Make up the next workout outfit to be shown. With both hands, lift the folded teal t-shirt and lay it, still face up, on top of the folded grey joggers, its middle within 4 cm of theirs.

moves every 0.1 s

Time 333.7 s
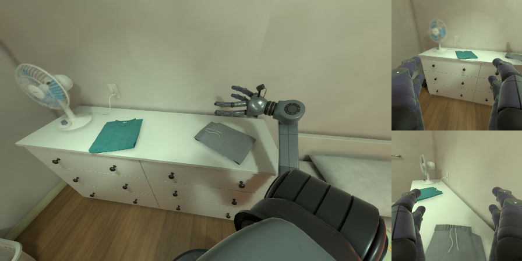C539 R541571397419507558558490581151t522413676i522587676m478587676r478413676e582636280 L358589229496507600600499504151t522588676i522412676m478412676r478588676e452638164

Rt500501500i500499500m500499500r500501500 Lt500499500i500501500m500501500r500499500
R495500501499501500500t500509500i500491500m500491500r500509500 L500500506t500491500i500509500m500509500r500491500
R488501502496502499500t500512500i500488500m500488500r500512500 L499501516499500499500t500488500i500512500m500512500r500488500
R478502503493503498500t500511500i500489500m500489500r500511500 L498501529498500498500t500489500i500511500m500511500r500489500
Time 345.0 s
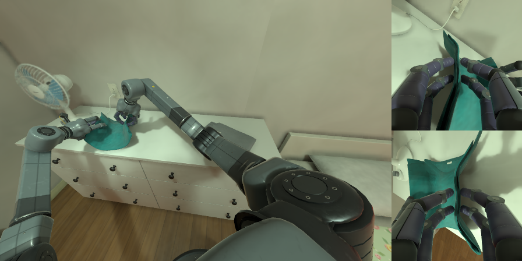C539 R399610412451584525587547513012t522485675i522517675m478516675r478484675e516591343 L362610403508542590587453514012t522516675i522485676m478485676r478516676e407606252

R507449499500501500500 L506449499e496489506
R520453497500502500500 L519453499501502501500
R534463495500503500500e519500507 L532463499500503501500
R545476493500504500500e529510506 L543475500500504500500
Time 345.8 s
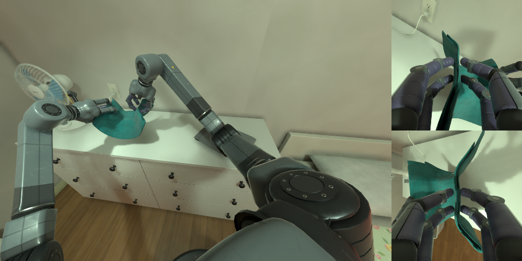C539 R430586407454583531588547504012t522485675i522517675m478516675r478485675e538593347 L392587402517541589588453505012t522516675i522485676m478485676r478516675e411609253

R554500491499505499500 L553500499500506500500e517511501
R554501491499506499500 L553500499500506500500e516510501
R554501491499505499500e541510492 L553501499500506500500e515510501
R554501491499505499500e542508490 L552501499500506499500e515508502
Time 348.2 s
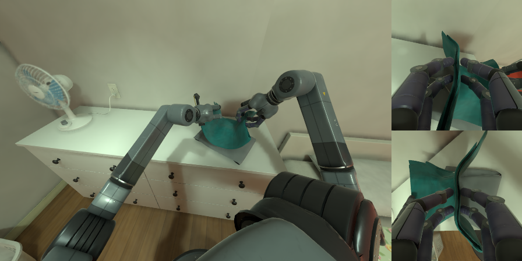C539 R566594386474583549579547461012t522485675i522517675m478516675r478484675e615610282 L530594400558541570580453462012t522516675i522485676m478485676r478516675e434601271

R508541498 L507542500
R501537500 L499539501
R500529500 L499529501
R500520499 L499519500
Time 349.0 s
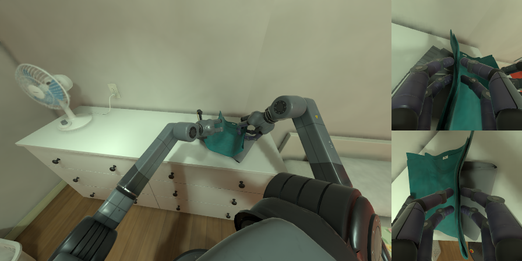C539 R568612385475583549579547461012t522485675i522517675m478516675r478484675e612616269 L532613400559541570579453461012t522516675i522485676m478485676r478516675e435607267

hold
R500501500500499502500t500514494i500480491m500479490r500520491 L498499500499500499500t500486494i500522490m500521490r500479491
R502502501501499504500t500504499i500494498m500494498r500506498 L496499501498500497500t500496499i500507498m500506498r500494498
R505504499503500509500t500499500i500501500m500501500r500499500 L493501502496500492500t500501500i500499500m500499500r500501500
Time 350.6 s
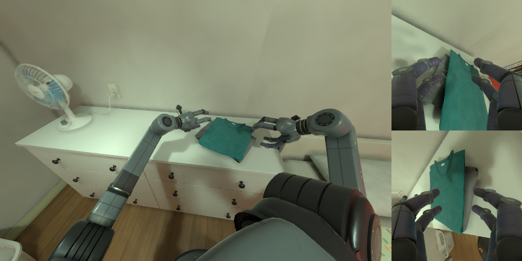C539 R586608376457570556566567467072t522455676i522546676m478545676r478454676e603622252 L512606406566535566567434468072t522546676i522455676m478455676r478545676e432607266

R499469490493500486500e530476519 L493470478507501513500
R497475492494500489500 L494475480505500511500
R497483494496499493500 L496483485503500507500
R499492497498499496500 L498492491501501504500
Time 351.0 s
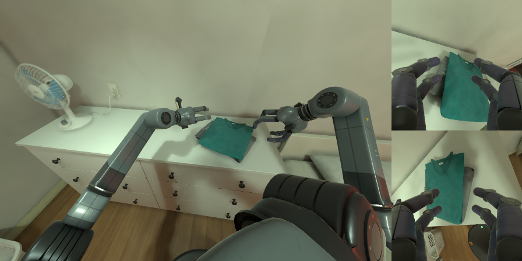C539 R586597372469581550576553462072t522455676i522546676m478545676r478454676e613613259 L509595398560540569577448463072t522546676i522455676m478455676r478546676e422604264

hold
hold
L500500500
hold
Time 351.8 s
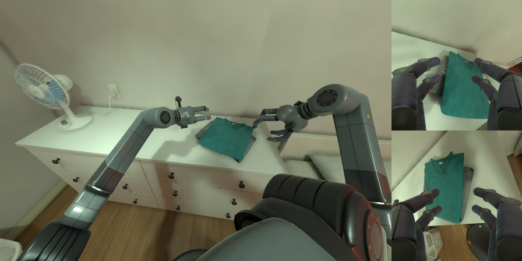C539 R586597372470581549577552462072t522455676i522546676m478545676r478454676e614612259 L509595397560541569577449462072t522546676i522455676m478455676r478546676e421603264

hold
hold
hold
hold
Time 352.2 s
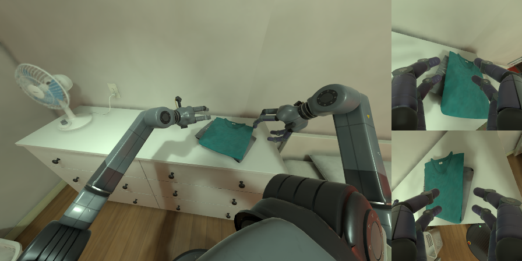C539 R586597372470581549577552462072t522455676i522546676m478545676r478454676e614612259 L509595397560541569577449462072t522546676i522455676m478455676r478546676e421603264

done
